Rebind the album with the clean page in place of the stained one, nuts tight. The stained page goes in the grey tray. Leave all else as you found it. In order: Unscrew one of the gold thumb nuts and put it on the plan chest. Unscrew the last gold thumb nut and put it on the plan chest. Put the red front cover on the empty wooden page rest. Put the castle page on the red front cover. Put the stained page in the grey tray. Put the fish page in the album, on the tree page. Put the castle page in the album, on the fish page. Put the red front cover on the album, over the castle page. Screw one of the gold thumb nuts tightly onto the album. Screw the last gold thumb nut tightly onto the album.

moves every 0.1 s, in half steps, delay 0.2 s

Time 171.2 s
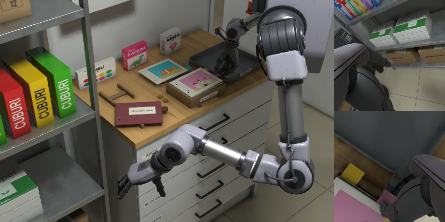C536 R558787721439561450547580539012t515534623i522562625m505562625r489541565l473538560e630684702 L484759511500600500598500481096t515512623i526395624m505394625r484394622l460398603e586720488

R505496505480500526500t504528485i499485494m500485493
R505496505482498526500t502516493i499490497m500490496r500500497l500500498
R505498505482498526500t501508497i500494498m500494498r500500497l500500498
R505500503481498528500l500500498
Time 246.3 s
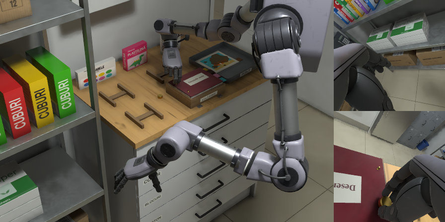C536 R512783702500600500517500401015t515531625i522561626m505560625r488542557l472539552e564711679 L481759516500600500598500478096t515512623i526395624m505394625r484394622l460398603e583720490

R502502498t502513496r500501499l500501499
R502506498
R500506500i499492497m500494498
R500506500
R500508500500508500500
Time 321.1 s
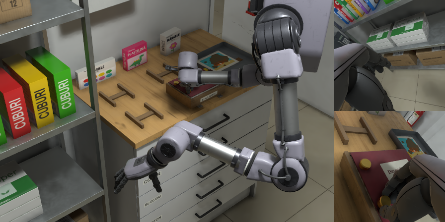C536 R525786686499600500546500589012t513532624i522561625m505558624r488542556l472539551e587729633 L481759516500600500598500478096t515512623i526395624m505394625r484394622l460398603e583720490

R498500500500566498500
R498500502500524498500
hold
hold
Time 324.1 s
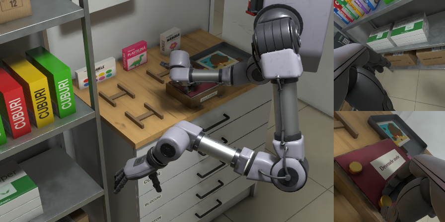C536 R524786686499600500571501570013t512533624i522561625m505560624r488541559l473538554e579728637 L481759516500600500598500478096t515512623i526395624m505394625r484394622l460398603e583720490

R502500500500512498500t507522492i499490497m500490496l500501498
Rt507524491i499488496m500489495r500501499
Rt507525490r500501499l500501499
Rt503513496i499493498m500494498
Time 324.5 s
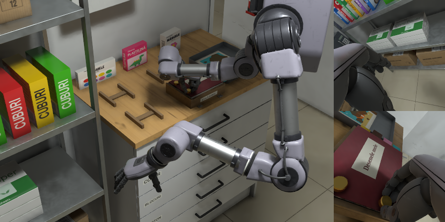C536 R525786686500600501588500547013t513533624i522562625m505560625r488542556l472539552e575727640 L481759516500600500598500478096t515512623i526395624m505394625r484394622l460398603e583720490

Rt499500500i500499500m500499500r500499500l500500501
R500498500i500501500m500501500r500499501l500499501
R500494500t500500499
R500494500500476500500t501500500i500501500m500501500
R500496500500432500500t501499500i500501500
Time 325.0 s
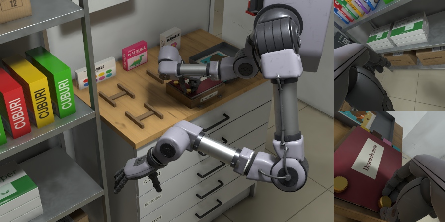C536 R525786686500600501588500547017t512531624i522563625m505561625r488542556l472539552e575727640 L481759516500600500598500478096t515512623i526395624m505394625r484394622l460398603e583720490

R502500498500400500500t501495500i500505500m500505500
R502500500500392500500t501495500i501506500m500508500r500499504l500499503
R500500502500390502500t502496500i500504500m500506500r500499505l500499505
R500500500500388502500i500501500m500502500r500499506l500499505
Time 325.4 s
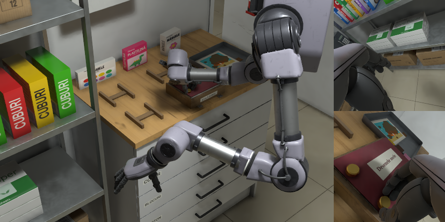C536 R525785686500600500543500590025t513527624i522568625m505567625r488541558l473539553e589729632 L481759516500600500598500478096t515512623i526395624m505394625r484394622l460398603e583720490

R500502500502414502500t501504500i500496500m500495500r500499506l500499505
R500504500502458502500m500495500
R498506500i500495500m500495500
Rt500503500i500495500m500495500
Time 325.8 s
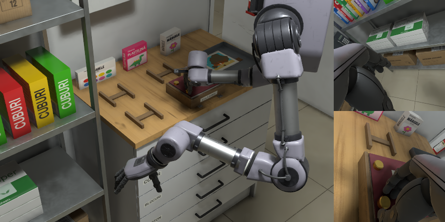C536 R525785686500600501486500599024t515527624i522567625m505566625r489540565l473537559e603729631 L481759516500600500598500478096t515512623i526395624m505394625r484394622l460398603e583720490

Rt500503500i500495500m500495500
Rt500501500i500495500m500495500
Rt501503499i500498499m500498499
R500502500498524500500t502514496i499493498m500494497r500501498l500500498
R500502498498568500500t503525491i499489495m500490494r500500497
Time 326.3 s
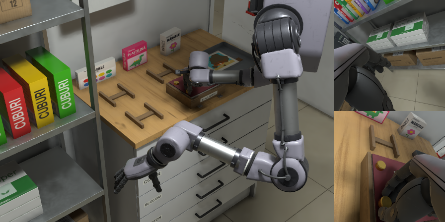C536 R525786686500600501484499599017t515529624i522561626m505560626r489540566l473537560e605729632 L481759516500600500598500478096t515512623i526395624m505394625r484394622l460398603e583720490

R500500498500600500500t503527489i499487495m500489494r500500497l500500497
R500500498500612498500i499487495m500487494r500500497
R500500500500612498500t506525490r500500497l500500498
R502500500500614498500t508525491r500500497l500500498
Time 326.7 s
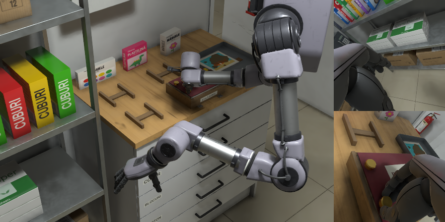C536 R525786686499600500536500593013t512532623i522560625m505560625r489540563l473537557e589729633 L481759516500600500598500478096t515512623i526395624m505394625r484394622l460398603e583720490

R500498500500588498500i499486495r500500497l500500498
R498498500500544498500t512525490m500489495r500501497l500500498
R496498503500512498500i499485495m500493497l500501498
hold
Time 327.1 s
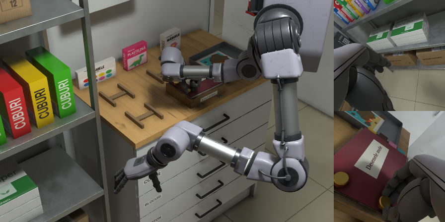C536 R525786686500600501587500549009t509534623i522561625m505555623r489540559l473537555e576727639 L481759516500600500598500478096t515512623i526395624m505394625r484394622l460398603e583720490

Rt513524491i499483494m500497499r500501498l500501498
Rt507512497i499491497m500498499r500500499l500500499
R497500507t500499500i500499500m500500499r500500501l500499501
Ri500500499m500500499
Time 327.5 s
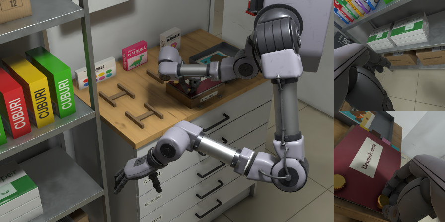C536 R525786685501600500588499547008t510534623i522562626m505554623r488542556l473538552e575727639 L481759515500600500598500478096t515512623i526395624m505394625r484394622l460398603e583720490

Ri500501500m500501500
R501482506500482502500i500499500m500499500
R507452507500450502500i500499500m500499500
R528434509500434500500t500497500i500503500m500503500
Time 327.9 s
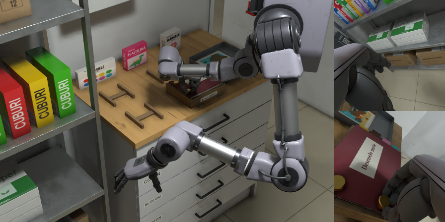C536 R525785686501600500588499548012t509532623i522563625m505556623r488541558l473537553e575727640 L481759516500600500598500478096t515512623i526395624m505394625r484394622l460398603e583720490

R553438513500438500500t502491501i501508500m500512501r500499503l500500503
R568446516500446500500t504495501i500504500m500509502r500499505l500500504
R572446517500448500500t504495501i500504500m500509502r500499506l500500504
R572446517500448500500t503497501r500500505l500500503
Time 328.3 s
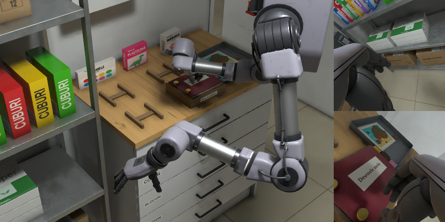C536 R533773688500600500559500581022t510528623i522567625m505562624r489541560l473537555e590729635 L481759516500600500598500478096t515512623i526395624m505394625r484394622l460398603e583720490

R572446517500448500500t502494501i500505500m500507501r500500503
R572448517502448500500t501497500i500502500m500503500
R572446517502448500500t501495500i500505500m500505500l500500501
R555458512500460500500t501493500i501507500m500507500
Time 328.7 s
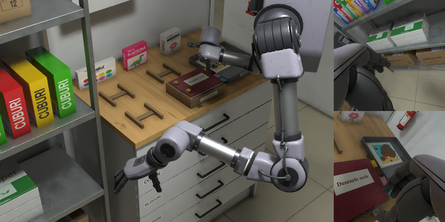C536 R550759692500600500519500598034t514522624i523572625m505571625r489540566l473537559e622725640 L481759516500600500598500478096t515512623i526395624m505394625r484394622l460398603e583720490

R523482506498482500500t500490500i501509500m500510500
Rt500490500i501510500m500510500
Ri501506500m500507500
R500500500
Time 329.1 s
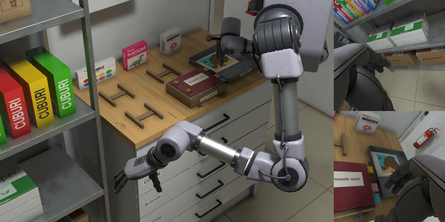C536 R557754694499600500500500600053t515513624i524581626m505581625r489540566l473537560e637718649 L481759516500600500598500478096t515512623i526395624m505394625r484394622l460398603e583720490

hold
hold
hold
hold
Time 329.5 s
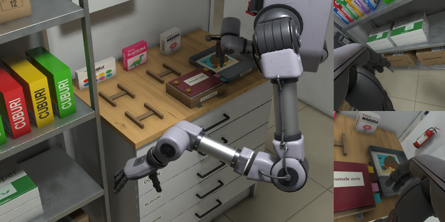C536 R557754694499600500501500600060t515509624i524584626m505584625r489540566l473537560e637718649 L481759516500600500598500478096t515512623i526395624m505394625r484394622l460398603e583720490

hold
hold
hold
hold
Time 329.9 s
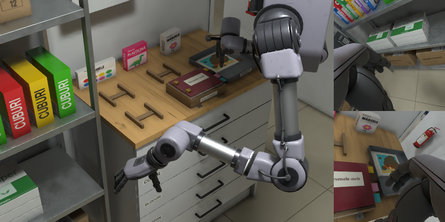C536 R558754694500600500501500600060t515509624i524584626m505584625r489540566l473537560e637718649 L481759516500600500598500478096t515512623i526395624m505394625r484394622l460398603e583720490

done
